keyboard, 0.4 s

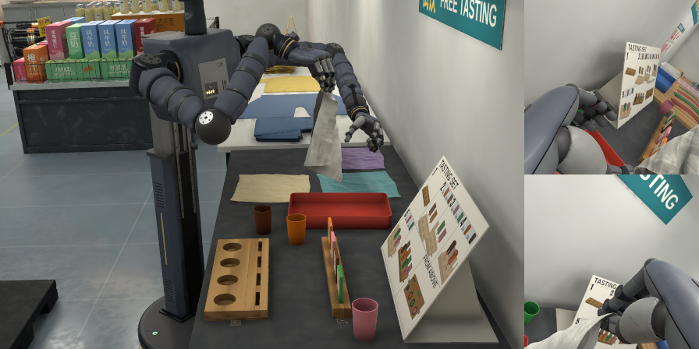R 170 372 1683, 37 90 -21, 78 -43 -45, 0, tips 14 40 125, 22 48 125, 4 49 127, -12 47 121, -28 49 109. L 270 564 1800, -52 37 -77, -82 4 57, 57, tips 15 -11 125, 21 -83 126, 4 -83 125, -13 -84 122, -28 -85 110. Base. Camera 785, -1 35 94, 100 4 0

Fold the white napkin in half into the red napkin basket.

-
